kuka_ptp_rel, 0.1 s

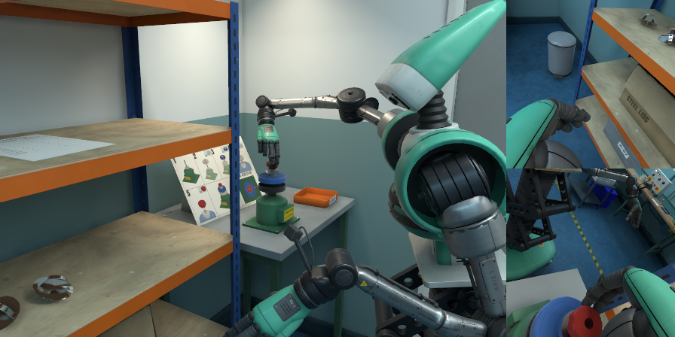R joints -50 128 42 49 151 -104 -118, 510 -432 231, 0 0 -100, -32 95 0, 36, tips 15 22 124, 24 73 125, 7 73 125, -10 43 56, -22 42 51. L joints -18 5 21 144 16 -69 67, 415 304 76, 53 -48 -71, -53 -83 16, 96, tips 15 12 123, 21 -106 124, 4 -106 125, -13 -107 122, -28 -104 102. Torso joints 205. Base. Camera 246 1010 569, 22 -95 -24, -97 -23 0

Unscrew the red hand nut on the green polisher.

R: PTP_REL {A1 4.43, A2 -4.45, A3 -1.44, A4 6.36, A5 -1.09, A6 7.13, A7 10.22}
R: GRIP(35.6)
R: SET_thumb({thumb_x -0.5, thumb_y -7.0, thumb_z 1.0})
R: SET_index({index_x 0.5, index_y 4.0, index_z 0.5})
R: SET_middle({middle_x 0.1, middle_y 4.1, middle_z 0.6})
L: PTP_REL {A1 -0.03, A2 -0.02, A3 -0.04, A4 0.07, A5 -0.06, A6 -0.01, A7 0.02}
